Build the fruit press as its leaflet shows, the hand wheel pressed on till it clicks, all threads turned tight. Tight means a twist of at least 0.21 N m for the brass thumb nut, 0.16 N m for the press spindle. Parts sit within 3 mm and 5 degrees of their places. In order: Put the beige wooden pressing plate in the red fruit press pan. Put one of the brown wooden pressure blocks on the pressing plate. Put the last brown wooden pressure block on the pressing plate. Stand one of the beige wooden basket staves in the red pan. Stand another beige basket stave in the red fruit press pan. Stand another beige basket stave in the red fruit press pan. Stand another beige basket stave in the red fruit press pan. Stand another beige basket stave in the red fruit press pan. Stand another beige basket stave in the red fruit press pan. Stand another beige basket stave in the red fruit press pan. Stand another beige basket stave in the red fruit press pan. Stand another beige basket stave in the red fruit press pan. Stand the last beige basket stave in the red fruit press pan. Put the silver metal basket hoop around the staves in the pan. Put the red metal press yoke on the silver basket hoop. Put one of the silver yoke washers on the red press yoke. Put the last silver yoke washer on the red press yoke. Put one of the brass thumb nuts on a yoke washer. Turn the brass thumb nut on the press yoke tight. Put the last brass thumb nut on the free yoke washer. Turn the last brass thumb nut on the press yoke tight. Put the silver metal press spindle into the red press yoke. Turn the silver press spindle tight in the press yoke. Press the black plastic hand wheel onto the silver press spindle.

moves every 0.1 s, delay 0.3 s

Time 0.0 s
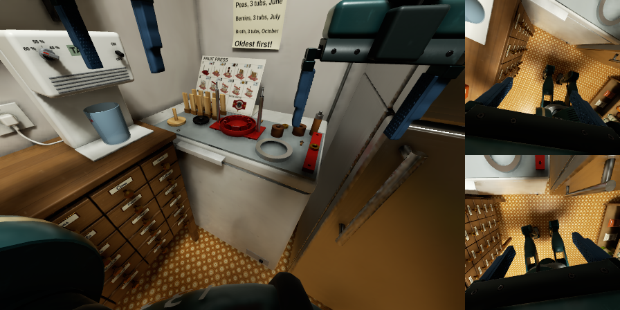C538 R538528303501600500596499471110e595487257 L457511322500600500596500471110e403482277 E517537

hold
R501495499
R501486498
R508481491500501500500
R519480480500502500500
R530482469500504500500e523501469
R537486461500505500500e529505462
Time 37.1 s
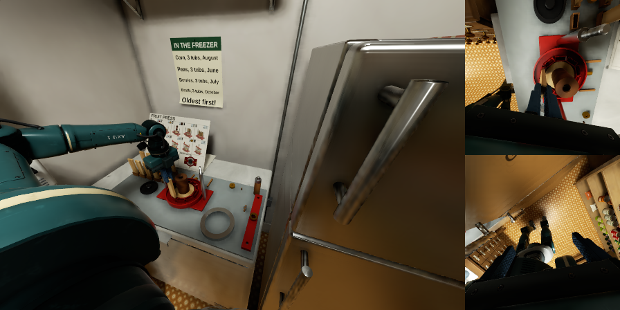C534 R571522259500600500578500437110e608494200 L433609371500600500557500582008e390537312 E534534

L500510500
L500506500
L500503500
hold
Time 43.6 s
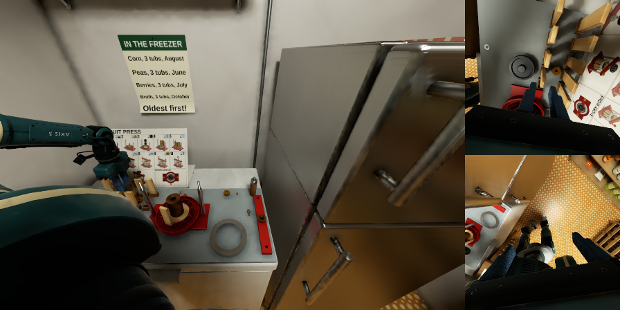C534 R571522259500600500578500437110e608494200 L393613362500600500498500600025e386521298 E534534

hold
hold
L500505500
L500510500
L500512500
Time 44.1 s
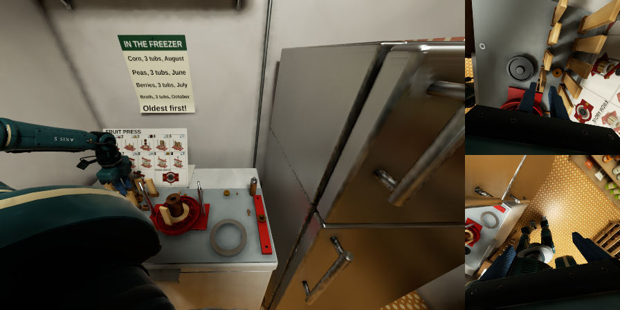C534 R571522259500600500578500437110e608494200 L393615362500600500498500600025e386522298 E534534

L500511501
L500507501
L500502500500499500475
hold
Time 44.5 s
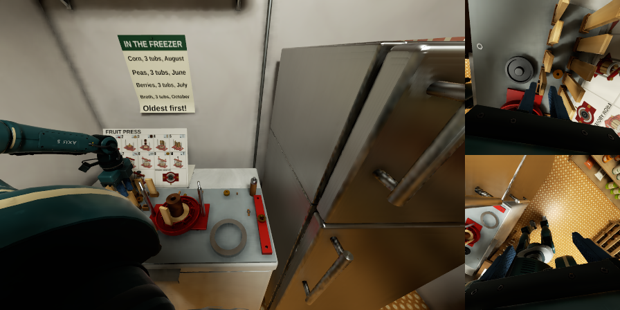C534 R571522259500600500578500437110e608494200 L393619362500600500498500600025e386524300 E534534

hold
hold
hold
hold
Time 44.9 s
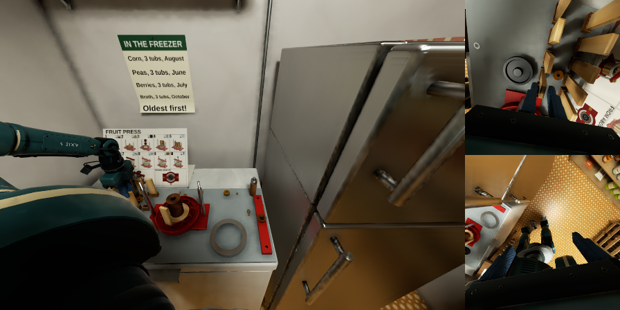C534 R571522259500600500578500437110e608494200 L393620363500600500497500600011e386524300 E534534

L500498500
L500490500
L500479500
L500462500
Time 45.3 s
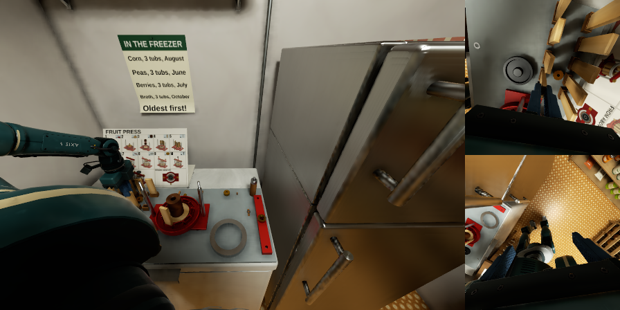C534 R571522259500600500578500437110e608494200 L393620363500600500497500600008e386524300 E534534

L500447500
L501439500
L504439500e500486484
L515445499500498499500e501489489
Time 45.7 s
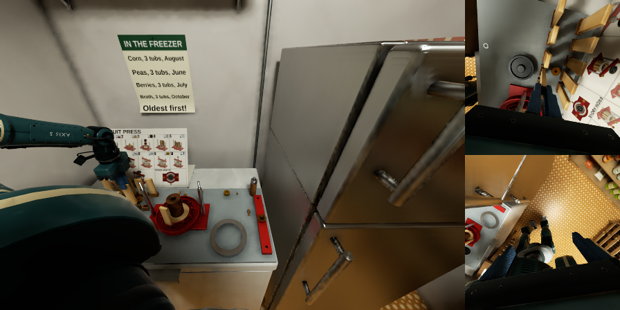C534 R571522259500600500578500437110e608494200 L393604363500600500497500600008e386517295 E534534

L529454499500495499500e504488495
L545470499499493500500e507489504
L557486498499491500500
L562496497500490500500
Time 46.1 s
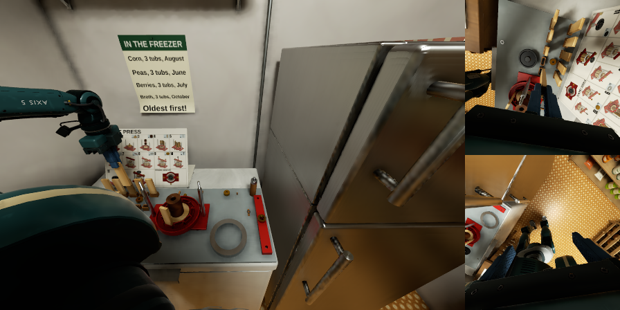C534 R571522259500600500578500437110e608494200 L398582362500600501495499600008e387513290 E534534

L562500494500490499500
L559501484500490499500
L553501474500490499500
L542506464500491499500
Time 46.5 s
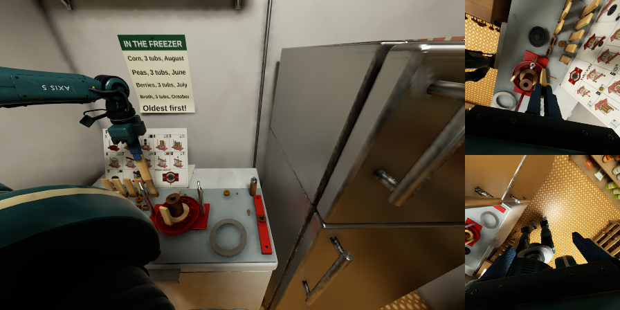C534 R571522259500600500578500437110e608494200 L426575361500600500480500598008e391509296 E534534

L530516459500492499500
L518533467500494499500
L510549480
L505557491499499499500
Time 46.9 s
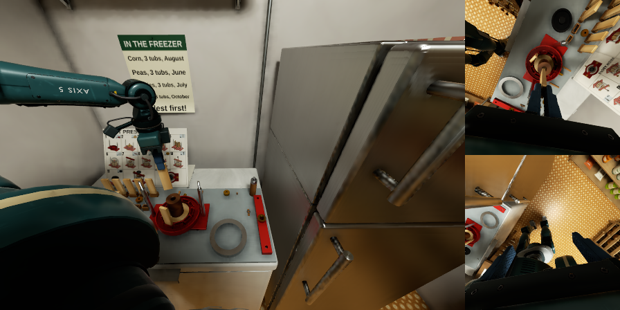C534 R571522259500600500578500437110e608494200 L445579347500600501466499594008e393505296 E534534

L502554497
L501540499
L500525499
L500511500
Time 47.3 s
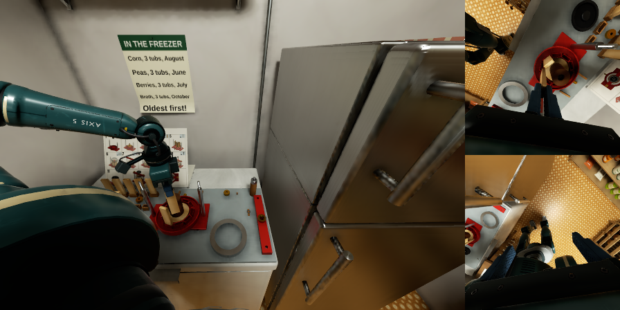C534 R571522259500600500578500437110e608494200 L448602341500600500464501593008e393512303 E534534

L500503500
hold
hold
L500501500
